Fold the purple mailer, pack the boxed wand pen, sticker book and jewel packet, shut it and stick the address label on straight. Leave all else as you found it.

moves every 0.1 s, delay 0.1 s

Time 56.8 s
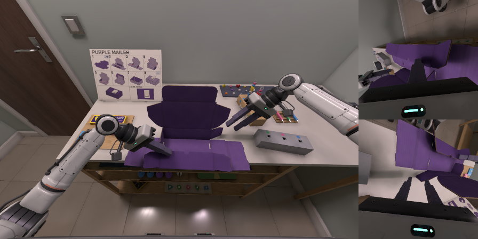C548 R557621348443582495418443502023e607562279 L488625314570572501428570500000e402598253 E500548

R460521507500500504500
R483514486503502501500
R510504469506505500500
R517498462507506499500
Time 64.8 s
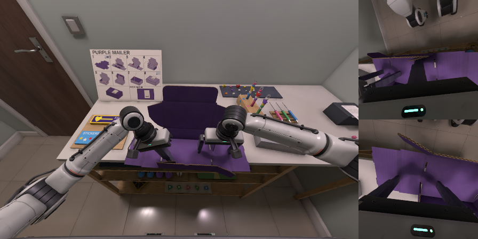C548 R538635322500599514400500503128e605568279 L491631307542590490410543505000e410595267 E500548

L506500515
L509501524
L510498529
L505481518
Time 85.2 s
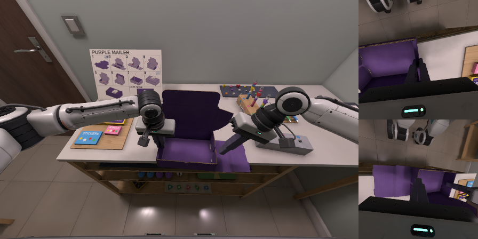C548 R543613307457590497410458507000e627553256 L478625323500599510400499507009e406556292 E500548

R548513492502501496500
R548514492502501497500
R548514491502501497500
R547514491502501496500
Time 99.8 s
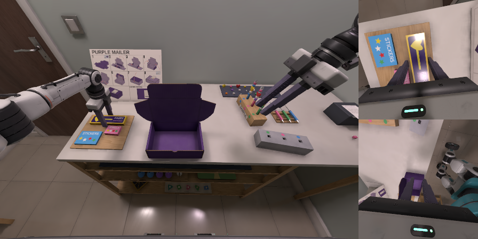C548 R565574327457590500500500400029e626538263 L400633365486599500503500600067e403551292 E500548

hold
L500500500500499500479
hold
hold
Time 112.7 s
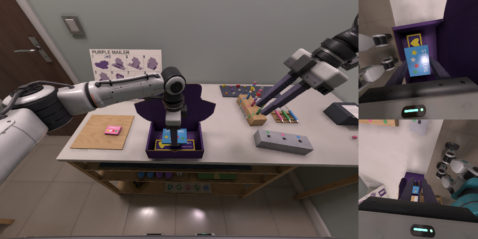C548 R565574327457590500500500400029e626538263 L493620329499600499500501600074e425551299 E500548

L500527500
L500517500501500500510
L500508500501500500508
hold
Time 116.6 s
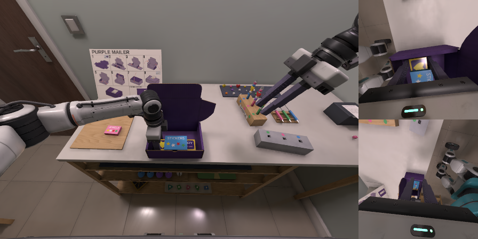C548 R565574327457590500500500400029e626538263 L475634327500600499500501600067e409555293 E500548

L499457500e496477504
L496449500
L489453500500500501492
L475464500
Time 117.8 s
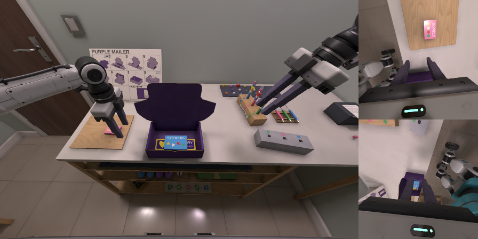C548 R565573327457590500500500400029e626537264 L433611335500600500504500600059e383542279 E500548

L458508529500504501500
L459508530500504501500
L462507528501504500500
L477504518
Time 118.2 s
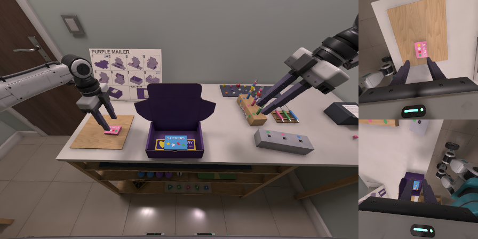C548 R565573327457590500500500400029e626537263 L415614347500600499510501600059e384543279 E500548

L492501507501501501500
L500500501
hold
hold
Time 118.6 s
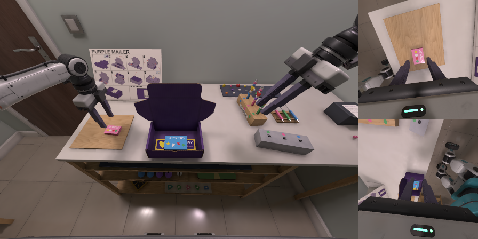C548 R565573327457590500500500400029e626537264 L413615349499600500511500599059e384543280 E500548

hold
L501515499
L501531498500499500500
L500538498e503513500
L500535500e504510501
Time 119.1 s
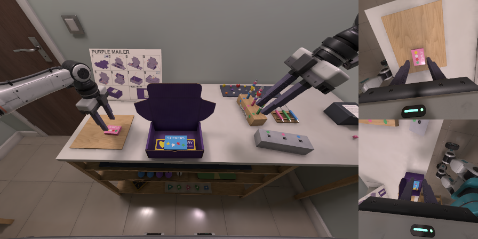C548 R565573327457590500500500400029e626537263 L413623348499600499510501600059e385547280 E500548

L500526500
L500516500
L500507500
hold
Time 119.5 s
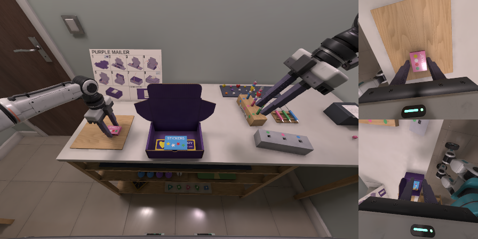C548 R565574327457591500500500400029e626538263 L413634348499600499510501600059e386550280 E500548

hold
L500499500500500500479
hold
hold
L500500500
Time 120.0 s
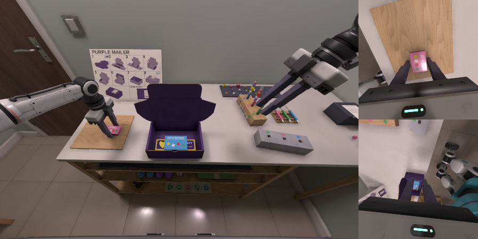C548 R565574327457590500500500400029e626538263 L413633348499600500510500600049e386550280 E500548

hold
hold
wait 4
L500479500
L502459498
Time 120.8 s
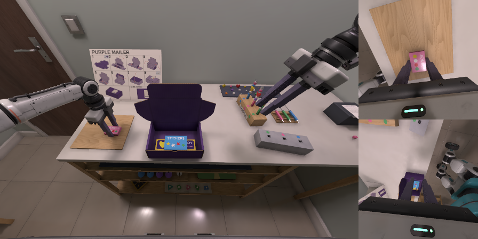C548 R565574327457590500500500400029e626538263 L413633348499600499510501600048e386549280 E500548

L512454492500499500500
L523463485500497500500
L532475479499496500500
L539486475499496500500e501494502
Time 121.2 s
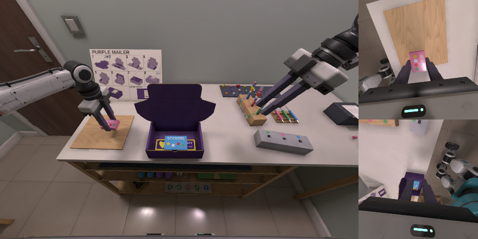C548 R565574327457590500500500400029e626538263 L420615344499600501507499600048e383543278 E500548

L543491474499497500500e503496503
L544492475499497499500e507498507
L545494479499497499500e512500511
L547496483e518501516
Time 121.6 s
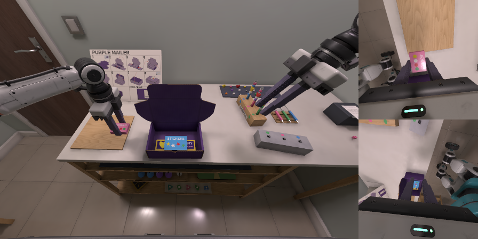C548 R565574327457590500500500400029e626538263 L438611333499600500502500600048e386543281 E500548

L549497489500498500500e523501519
L550499493e530502522
L551500497e534502522
L550502499e537503521
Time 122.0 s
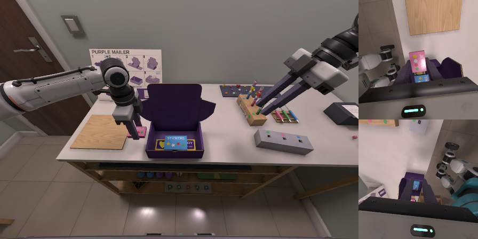C548 R565574327457591500500500400029e626537263 L460610328499600500500500600048e399543291 E500548

L550503500e539503519
L550502501e541502517
L551501501e542502514
L547501500e540502511
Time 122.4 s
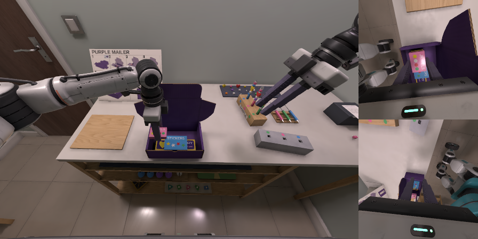C548 R565574327458591500500500400029e626537263 L482611329499600499500501600048e417544298 E500548

L529501499e525500506
L510501500
hold
L499500500
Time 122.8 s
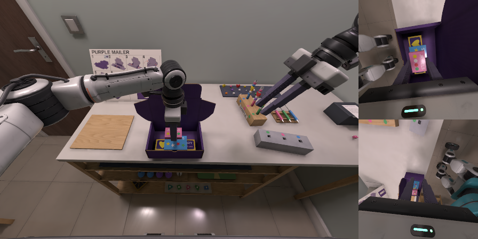C548 R565574327457591500500500400029e626538263 L492611329499600500500500600048e424544300 E500548

hold
hold
L503513500
L505526500
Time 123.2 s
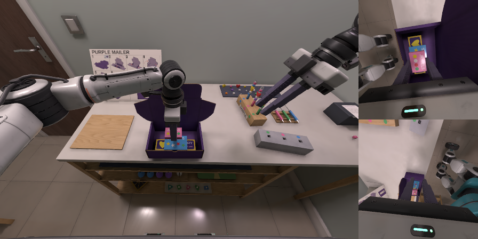C548 R565574327457590500500500400029e626538263 L492612329499600500500500600048e424545300 E500548

L504533500
L501531500
L500524500
L500516500500500499510
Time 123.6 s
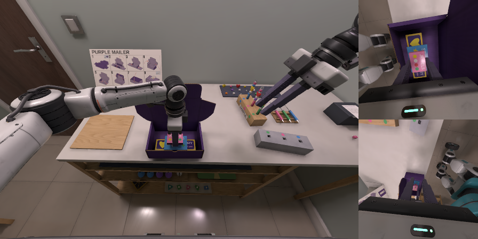C548 R565574327457591500500500400029e626538263 L494625328499600499499501600048e426552299 E500548

L500508500500500500509
hold
hold
hold
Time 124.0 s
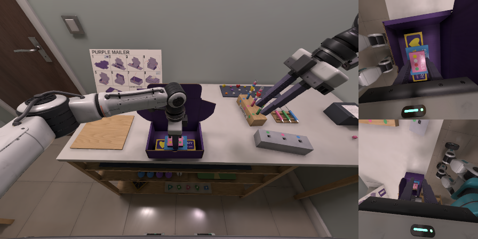C548 R565574327457590500500500400029e626538263 L494628328499600500499500600058e426553299 E500548

L500500500
L500500500
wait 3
R487512515500500508521 L500478500
R475523530500500516500 L499458500500500499500
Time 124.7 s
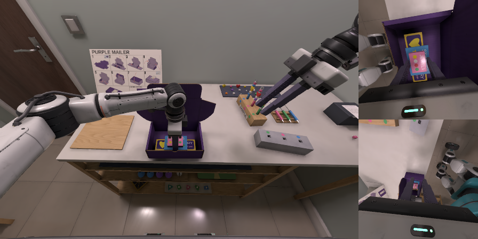C548 R565574328456590500500501400029e625539265 L494628328499600499499501600057e425551299 E500548

R471529535499500518500 L493453501500500497500e484476501
R470528535500500518500 L483459500500500494493
R468527534501500518500 L470472501500500489500
R466526531501501517500 L460487501499500485500
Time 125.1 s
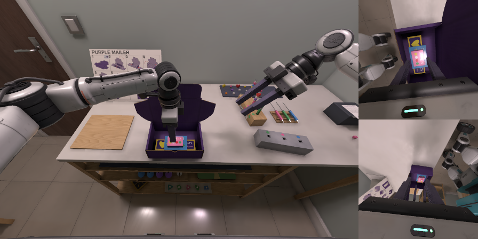C548 R552586342434575499501499400050e617549274 L489608329506600501500499600057e412544297 E500548

R460524522501501512500 L455494500499500483500
R454521512501501506500 L454495500499500483500
R450517505e484510512 L454495500500500483500
R449516502e483507513 L455495501500500482500
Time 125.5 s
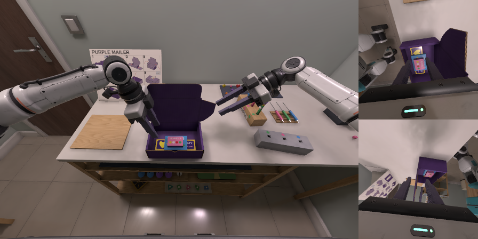C548 R534596350423564499501500400050e608556280 L469605329531595500499500600050e386549281 E500548

R449515501500500500500e481508512 L455495502499500482500
R453514500500500500460 L456495506499500483500
R471508500500500500460 L463495517500500483500
R491503500500500500460 L470494530500500483500
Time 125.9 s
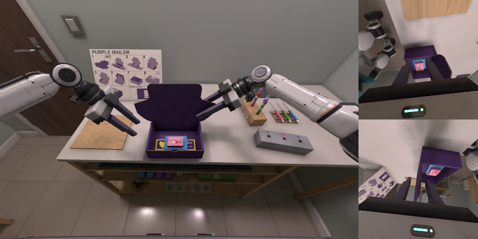C548 R513602351424564499501500400050e600559285 L450603331555584500499500600050e374551266 E500548

L477493539500500484500e511506514
R501500500500500501460 L484493544500500486486
R500500500500500501475 L492494546501500489500
L501497544500500493500
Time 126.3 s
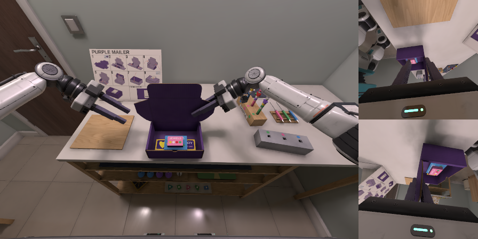C548 R513602351423564499501500400003e601560285 L441599348573568500499501600050e383554276 E500548

L519499532500500497500
R500500500500500500500 L536500518
L530500507
L513500502
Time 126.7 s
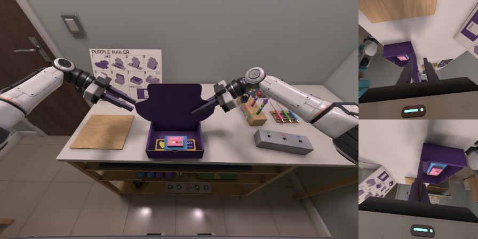C548 R513602351423564499501500400003e600560285 L450599360577564499500501600036e394554285 E500548

hold
hold
L503500497500500500530
L507500492e492499494
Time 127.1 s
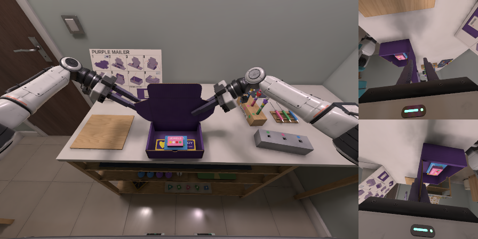C548 R513602351423564500500500400003e601560285 L451599360576565500500500600036e393555285 E500548

L510500485
L513500480
L518500479
L523500483
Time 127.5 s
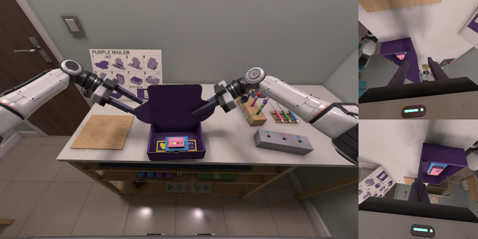C548 R513603350423564498502500400003e600560285 L456599353576565500499500600066e387556279 E500548

L527500487
L529500490
L531500495
L532500500500500499460e510500509
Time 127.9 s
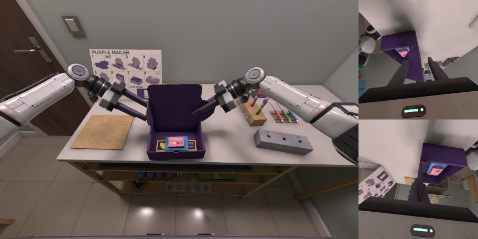C548 R513603351423564499501500400003e600560285 L467599348576565500500500600066e388558279 E500548

L526500502500500500460
L516499503500500500460
L508500504
R499500500500500500527 L503500505
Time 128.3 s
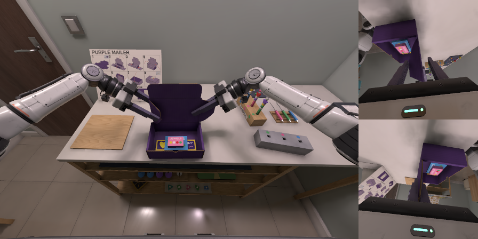C548 R513603351423564499501500400003e600560285 L477599348576565499500501600061e391557282 E500548

L501500504501499500460
L500500502501499500471
L500500500500500500500
hold
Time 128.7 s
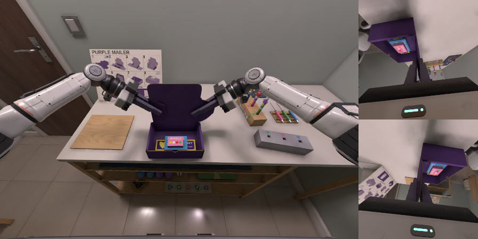C548 R513603351423564499501500400030e600560285 L477599350576565500500500600009e392557283 E500548

hold
R501500500500500500520
R502500500
R507500500
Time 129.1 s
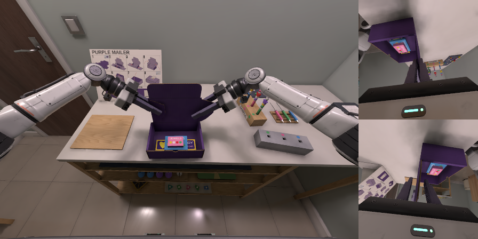C548 R513603351423564499501500400050e601560285 L477599350576565500500500600009e392557283 E500548

R522497500
R537493500500500500490
R543491500
R543490500
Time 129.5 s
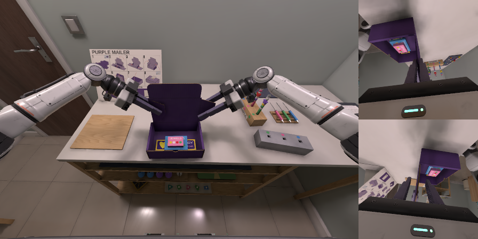C548 R524601351423564500501500400050e606559281 L477599350576565500500500600009e392557283 E500548

R543489501e514491491
R540490505e509489496
R526495518500500500497
R507502529
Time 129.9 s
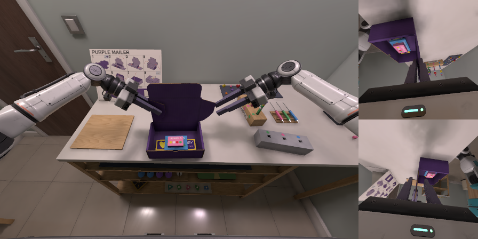C548 R542596353423564500500500400037e609555281 L477599350576565500500500600009e392557283 E500548

R484511522
R470518508500500499530
R476516498
R487508493
